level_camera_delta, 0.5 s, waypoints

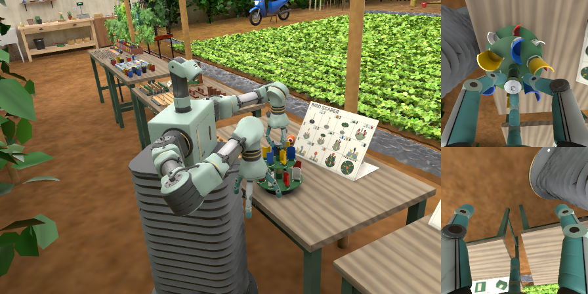R 50 664 1018, 1 100 0, 30 0 96, 142, tips 0 -82 147, 71 41 147, -71 41 147. L 199 717 1528, 0 100 0, 62 0 79, 35, tips 0 26 146, 22 -12 147, -22 -13 147. Base. Camera 942, -4 42 91, 100 9 0

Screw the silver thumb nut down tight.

R500500501501501501500 L498500500500365500495t500497501i496502500m504503500 B500500500
